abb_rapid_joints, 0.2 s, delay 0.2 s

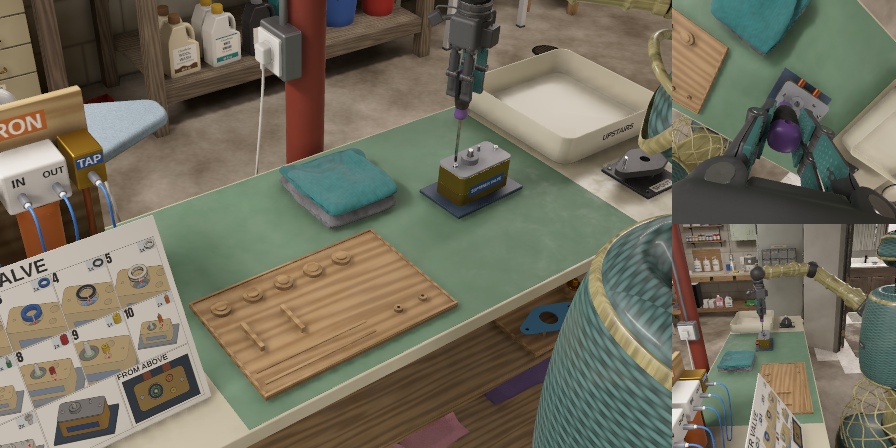R joints 128 53 65 98 113 93 27, 730 -324 270, -1 0 -100, 24 -97 -1, 31. Torso joints 522. Base. Camera -243 816 1043, 61 -52 -60, -63 -77 3
MoveAbsJ [127.5,52.7,65.0,98.4,113.0,93.2,27.3], vmax, fine, tool0;
g_MoveTo 30.8;
Set_torso [521.5];
Set_base [0.0,0.0,0.0];

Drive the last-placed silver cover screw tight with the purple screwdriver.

MoveAbsJ [124.2,53.3,69.8,98.2,111.0,95.8,-20.5], vmax, fine, tool0;
g_MoveTo 21.9;
